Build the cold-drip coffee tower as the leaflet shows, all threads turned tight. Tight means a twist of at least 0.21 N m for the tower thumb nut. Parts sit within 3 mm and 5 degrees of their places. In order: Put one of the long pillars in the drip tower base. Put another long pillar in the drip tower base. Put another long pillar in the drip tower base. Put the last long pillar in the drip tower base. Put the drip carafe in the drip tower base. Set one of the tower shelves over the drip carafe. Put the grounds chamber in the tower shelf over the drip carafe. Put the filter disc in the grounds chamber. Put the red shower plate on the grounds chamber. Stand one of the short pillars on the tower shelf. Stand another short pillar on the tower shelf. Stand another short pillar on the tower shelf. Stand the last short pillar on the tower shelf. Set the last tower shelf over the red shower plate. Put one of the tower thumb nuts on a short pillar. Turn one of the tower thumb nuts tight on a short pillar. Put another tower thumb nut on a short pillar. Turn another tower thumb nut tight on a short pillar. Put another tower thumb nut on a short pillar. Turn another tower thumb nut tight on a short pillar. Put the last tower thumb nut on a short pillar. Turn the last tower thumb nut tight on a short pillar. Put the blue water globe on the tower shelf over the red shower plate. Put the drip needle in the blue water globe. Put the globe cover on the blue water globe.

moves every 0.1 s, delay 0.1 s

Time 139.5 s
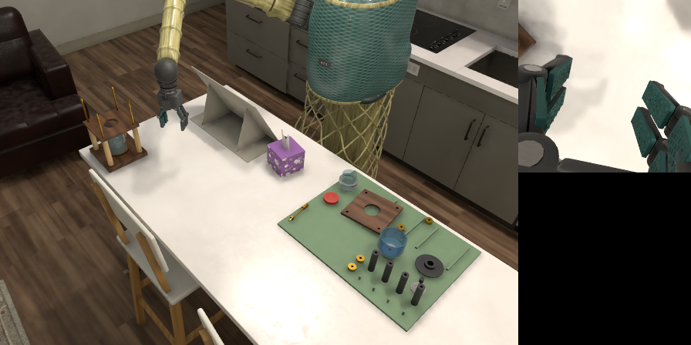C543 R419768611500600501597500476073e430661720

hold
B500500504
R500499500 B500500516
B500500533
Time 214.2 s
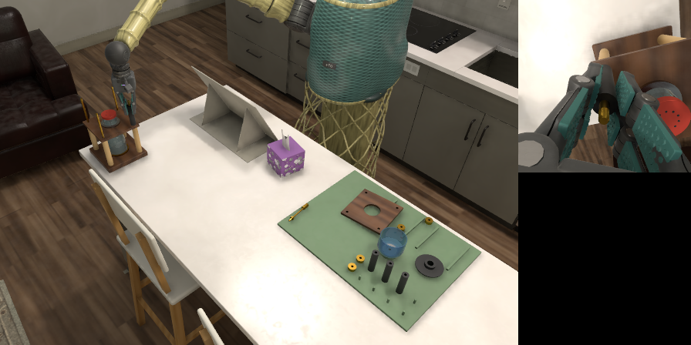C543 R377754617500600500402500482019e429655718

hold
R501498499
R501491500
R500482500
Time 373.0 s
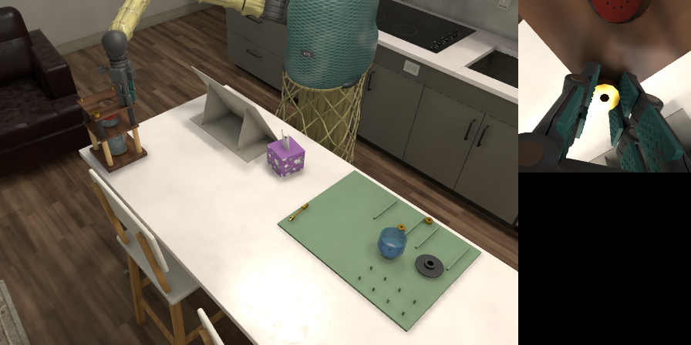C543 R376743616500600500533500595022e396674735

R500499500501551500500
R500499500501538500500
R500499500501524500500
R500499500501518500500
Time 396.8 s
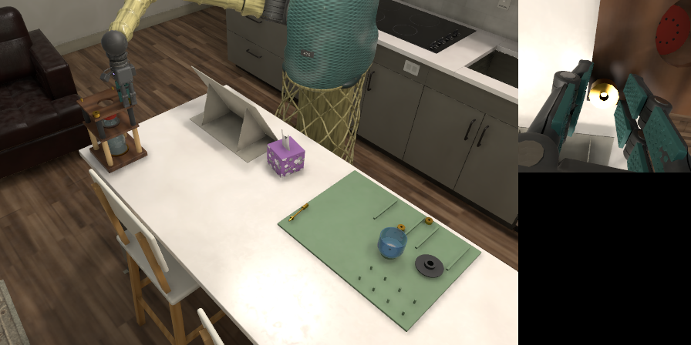C543 R376743616500600501445499584035e396677735

hold
hold
R500499500
hold
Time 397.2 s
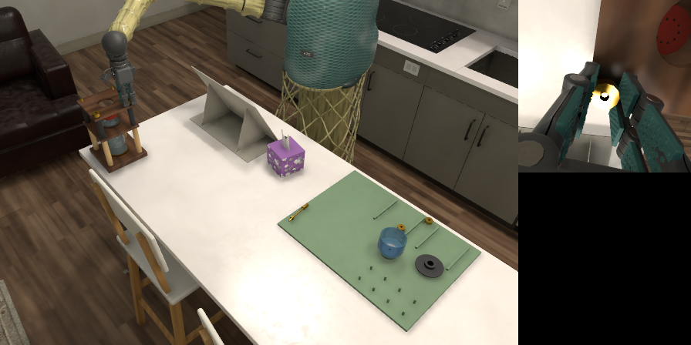C543 R377743616500600501445499584023e396677735

hold
R500499500500522501500
R500499500500544501500
R500499500500552501500
R500499500500552500500
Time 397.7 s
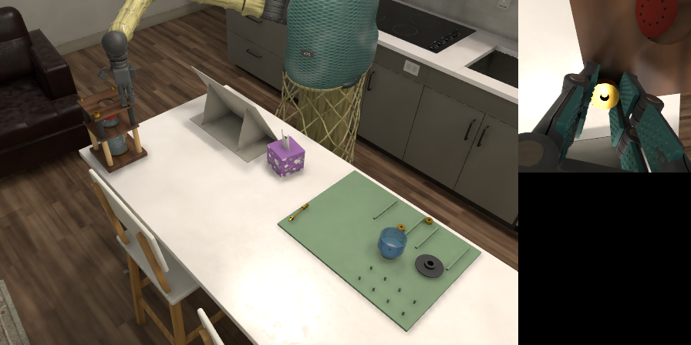C543 R377743616500600500485500599023e396676735

R500499500500552500500
R500499500501552500500
R500499500501552500500e501497498
R501499500501552500500
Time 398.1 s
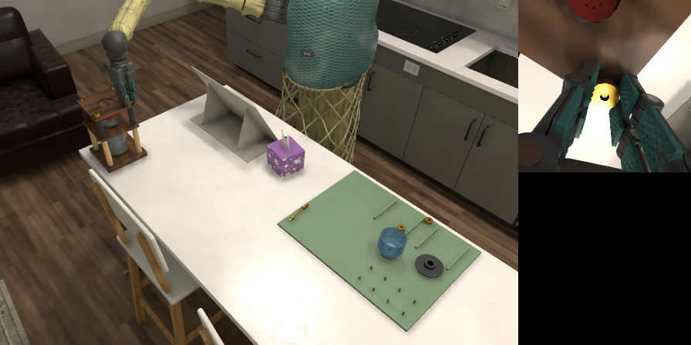C543 R377743616500600500559500581023e397673735

R501499500501553500500
R500499500501553500500
R500499500501552500500
R500499500501551500500
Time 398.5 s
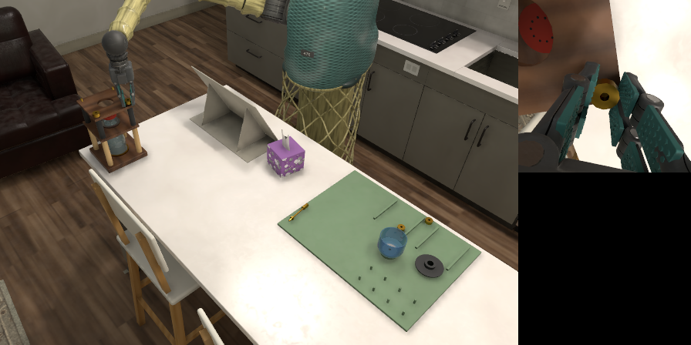C543 R377743616500600500599500514023e397671734

R500499500501551500500
R500499500501552500500
R501499500501552500500
R501499500500551500500e502495499
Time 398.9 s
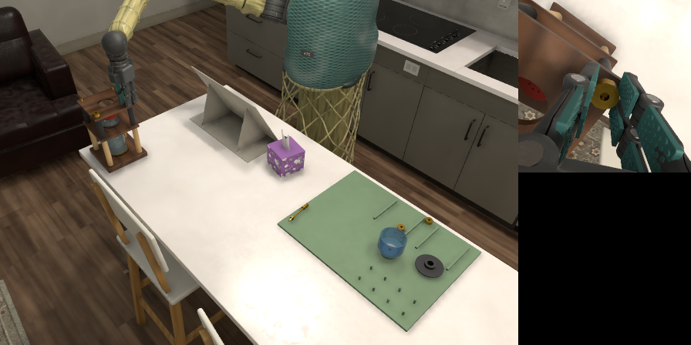C543 R377744616500600500579500439023e398668734

R501499500501551500500
R501499500501552500500
R501499500501552500500
R501499500501551500500
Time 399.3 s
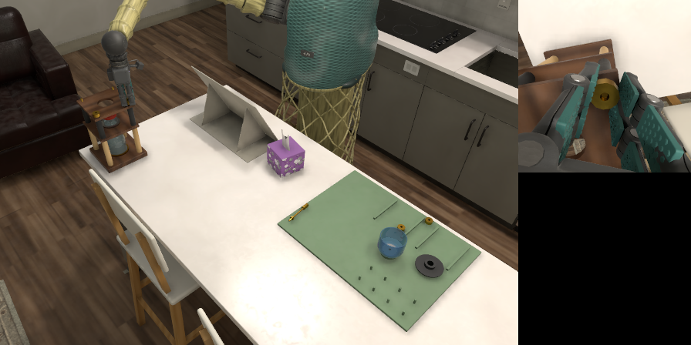C543 R377744616501600500513500401023e400665733

R501498500501551500500
R501498500501551500500
R501498500501552500500e504491497
R501498500501552500500
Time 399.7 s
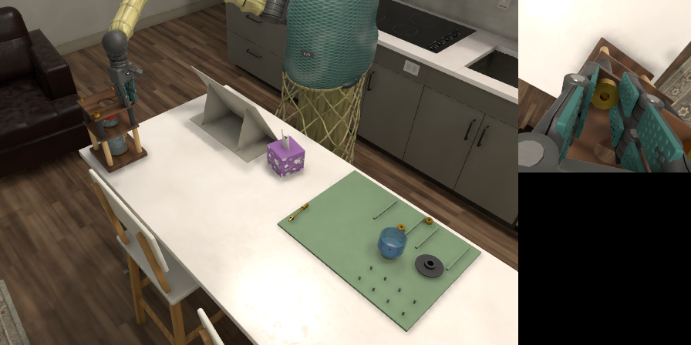C543 R377744616500600500439500421023e401660732

R501498500501551500500
R501498500501548500500
R501498500501530500500
hold
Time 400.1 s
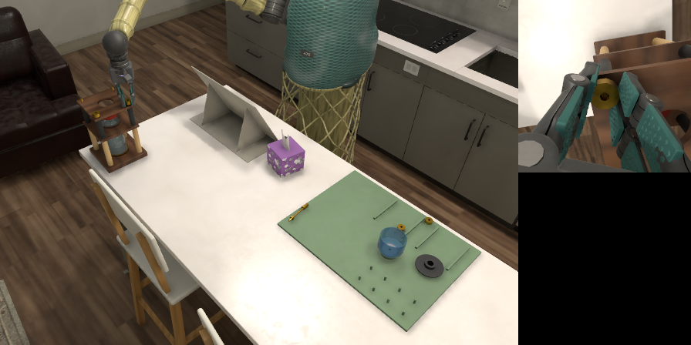C543 R377744616500600500402500481023e404655730

hold
R500498500500500500500
R501498500500500500512
hold
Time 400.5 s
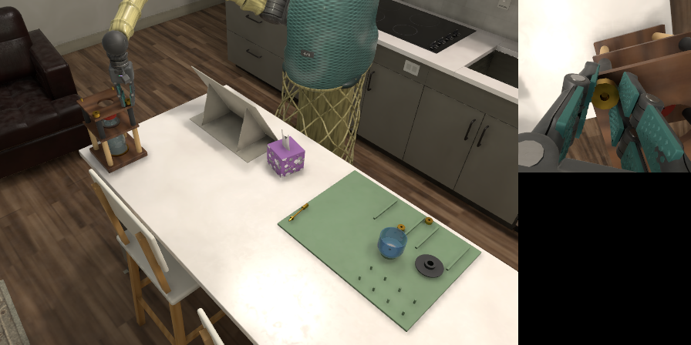C543 R377744616500600500401500484023e404655730

R500498500500499500500
R500500500500498500500
R501500500500495500500
R502500500500478500500
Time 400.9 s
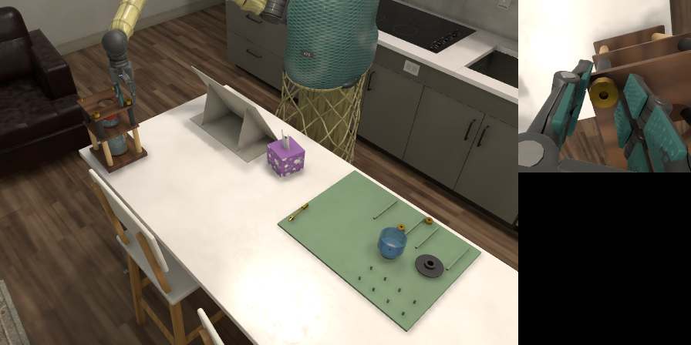C543 R376744616500600500402500482035e404655730

R501499500500460500500
R501500501500452500500
R501500500500450500500
R501500500500449500500
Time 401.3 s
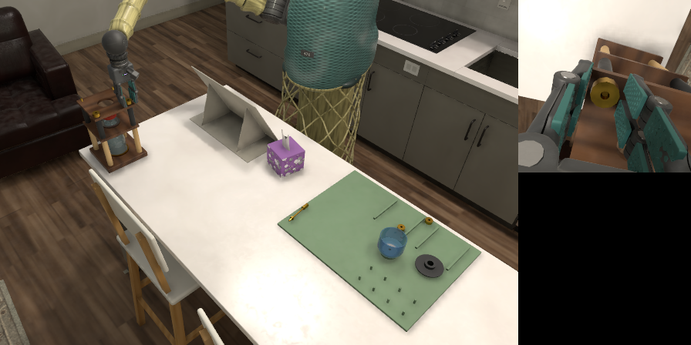C543 R377744617500600500429500430035e402658731

R501499500500450500500
R501500500500450500500
R501500500500450500500
R501499500500450500500
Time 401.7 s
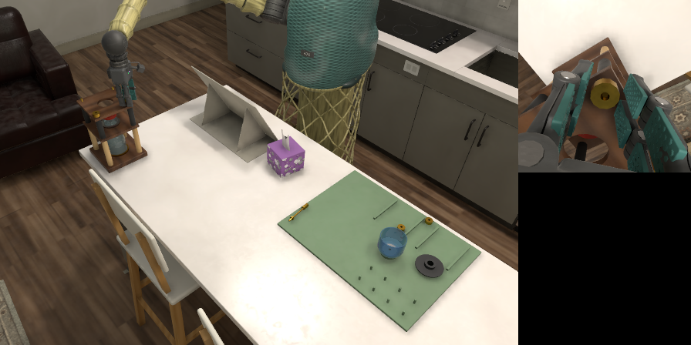C543 R377743616500600501498501400035e400663732

R501499500499450500500
R501500500499450500500
R501499500500450500500
R501500500500450500500
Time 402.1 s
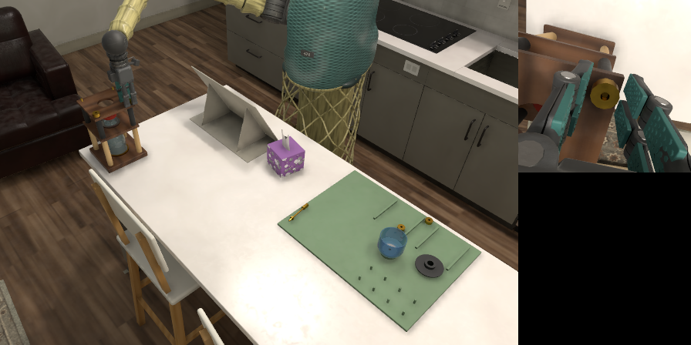C543 R377743617500600500568500427035e399666733

R501500499500449500500
R501499500500449500500
R501499500500450500500
R501500500499450500500
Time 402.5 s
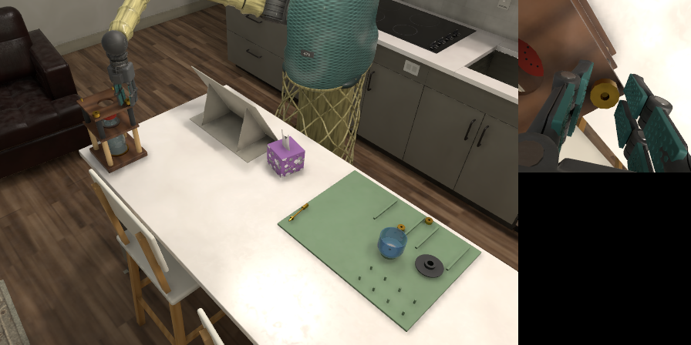C543 R377743616500600501600500496035e398669734

R501499500499450500500e496511503
R501499500500450500500
R501500500500450500500
R501499500500450500500
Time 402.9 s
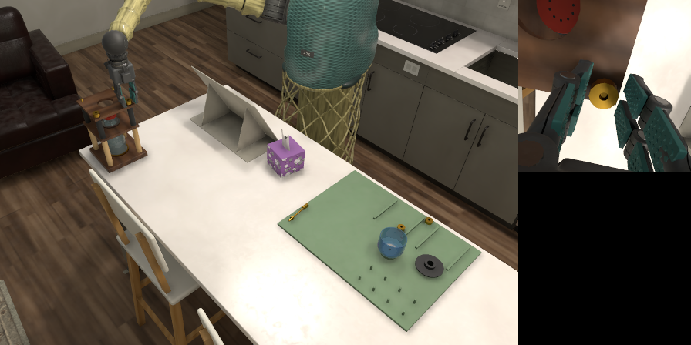C543 R377743616500600500575500566035e397673735

R501499500500450500500
R501499500500453500500
R501500500500471500500
hold
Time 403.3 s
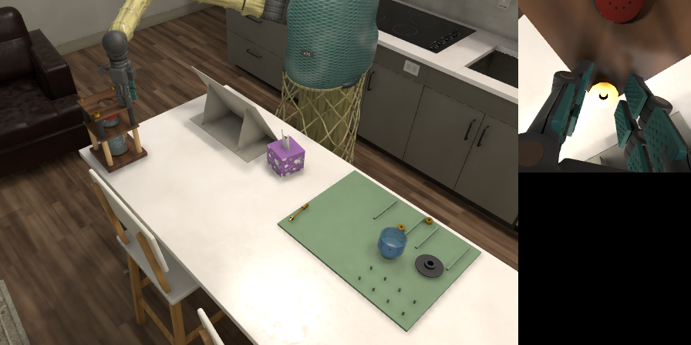C543 R377743617500600501514499599035e396675735

R501499500500499500500
R501499500500500500465
hold
hold
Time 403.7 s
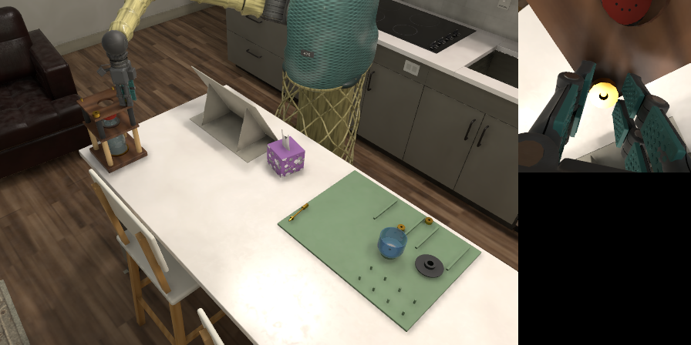C543 R377743616500600500510500599025e396675735

hold
hold
hold
R501499500500522500500
R501499500500543500500
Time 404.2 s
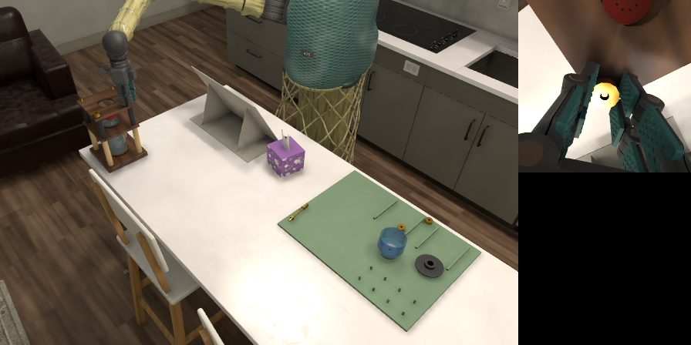C543 R377743616500600500511500599024e396675735

R501499500500550500500
R501499500501550500500
R501499500501550500500
R501499500501550500500
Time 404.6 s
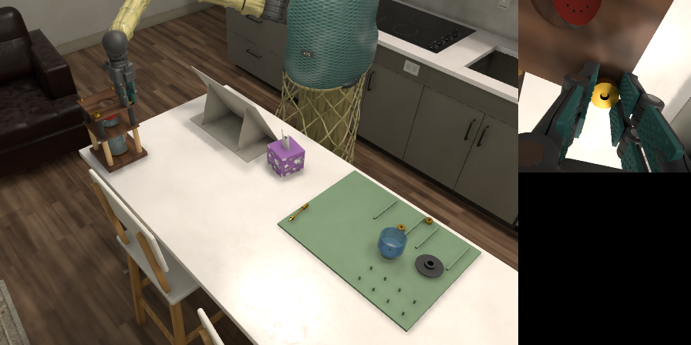C543 R377743616500600500573500569024e397673735

R501499500501540500500e501498499
R501499500500527500500
R501499500500519500500
R501499500500517500500
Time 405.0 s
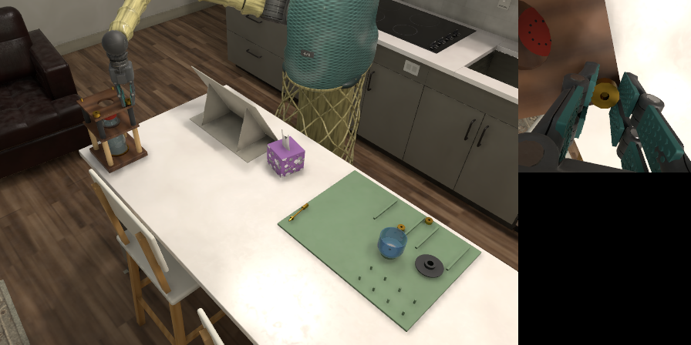C543 R377743616500600500599500515024e397671735

R501499500500516500500
R501499500500516500500
R501499500500523500500
R501499500501537500500
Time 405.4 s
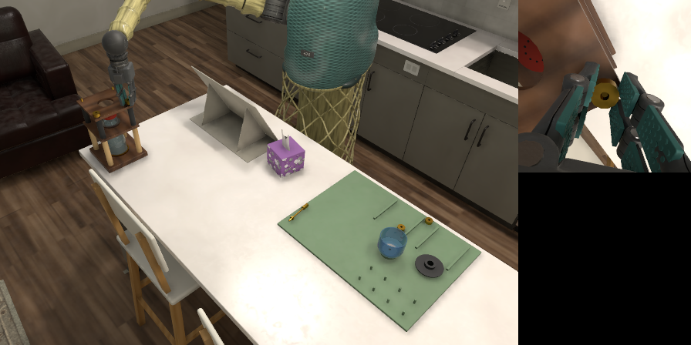C543 R377743616500600500599500490024e397670734

R501499500501547500500
R501499500500550500500
R501499500500550500500
R501499500501550500500
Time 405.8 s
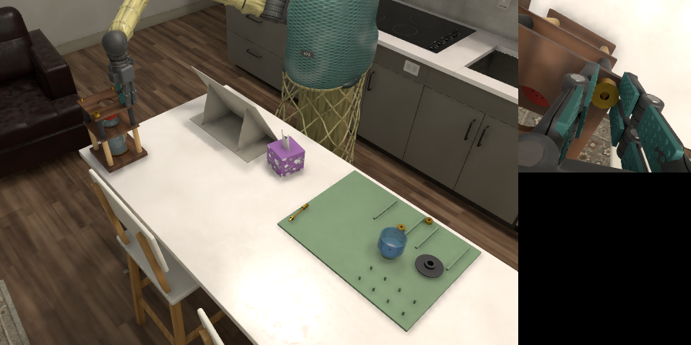C543 R377743616500600500573500431024e399667734

R501499500501550500500
R501499500500551500500e502494499
R500499500500551500500
R500499500501550500500
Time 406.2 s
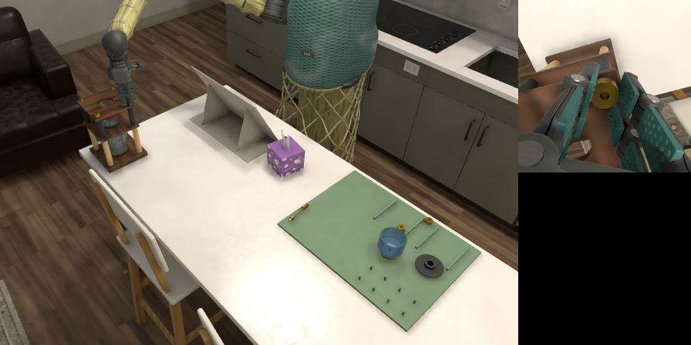C543 R377744616500600500504500400023e400664733

R500499500501550500500
R501499499501551501500
R501500500500498500500
hold
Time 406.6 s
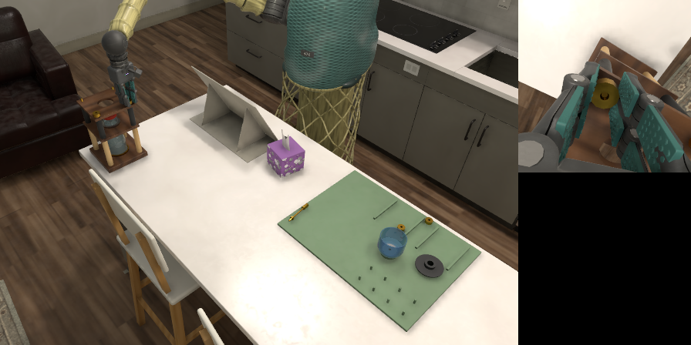C543 R377744616500600500434500425023e402659732

hold
hold
hold
R500499500500511500500
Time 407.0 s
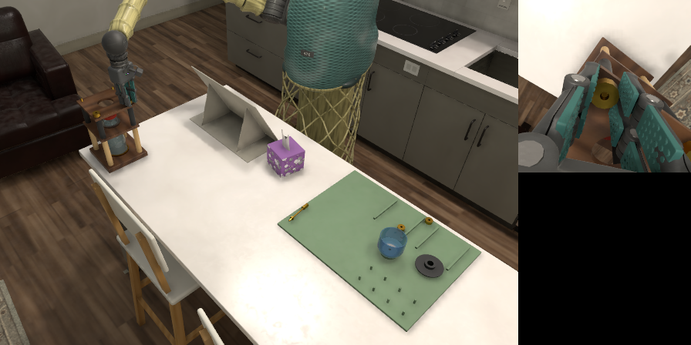C543 R377744616500600500451500413023e401661732

R500499500500521500500
R500499500500515500500
R501499500500506500500
hold
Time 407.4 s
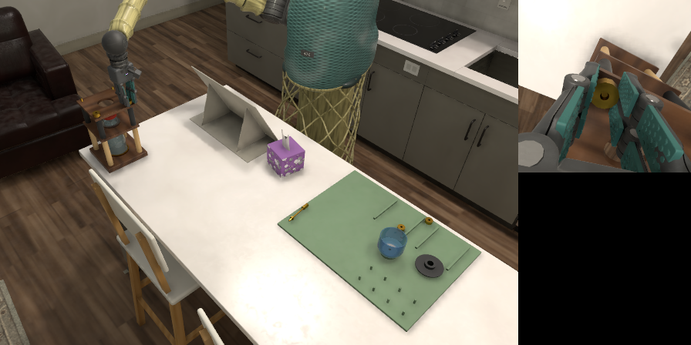C543 R377744616501600500435500424023e402660732

hold
R500499500500501500521
hold
hold
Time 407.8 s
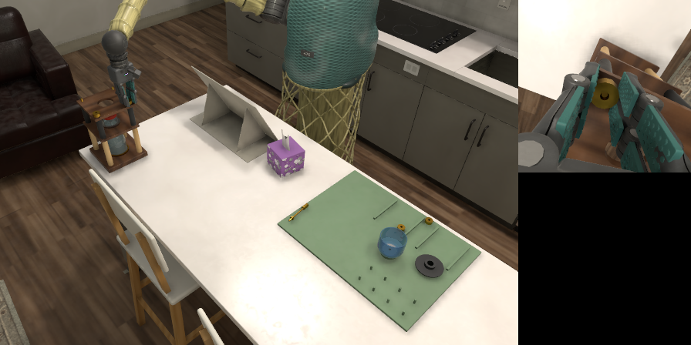C543 R377744616501600500434500425023e402659732

R501500500
R502498500
R502490499500499500500
R505482497500496500500
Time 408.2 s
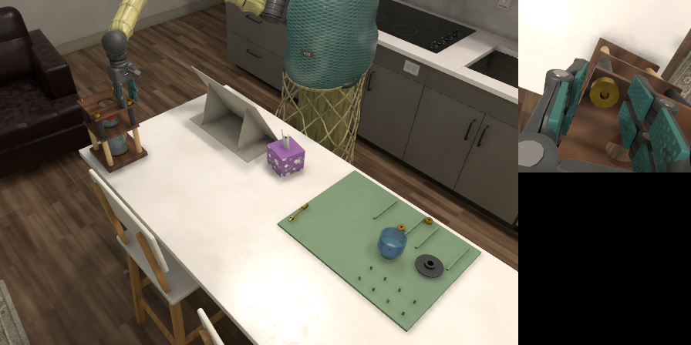C543 R377743617501600500434500425044e402659732

R516482487500487500500
R527486477500477500500
R529495474500475500500
R526502477500479501500
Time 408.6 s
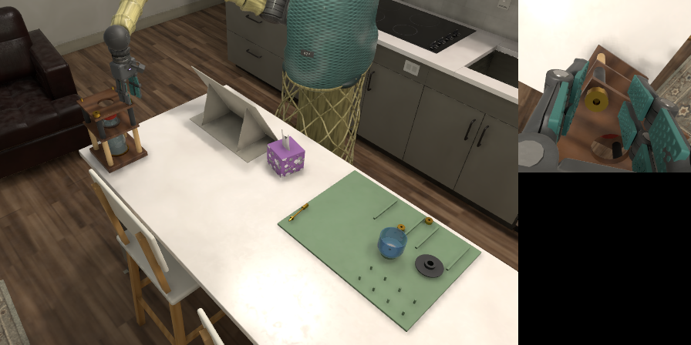C543 R383737611501600500450500413044e403657728

R519505484500485500500
R512504490500490500500
R506502495
hold
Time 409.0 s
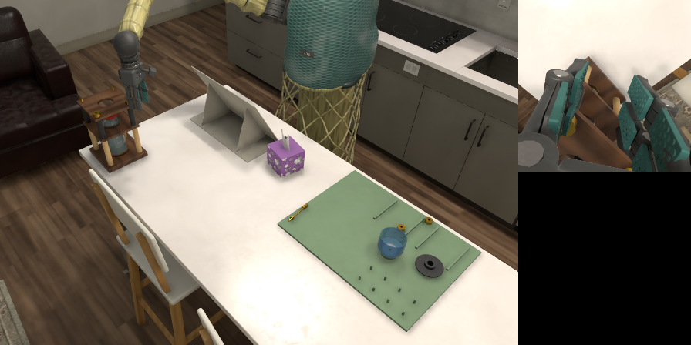C543 R391738604500600501473501404044e405657721

hold
hold
hold
hold
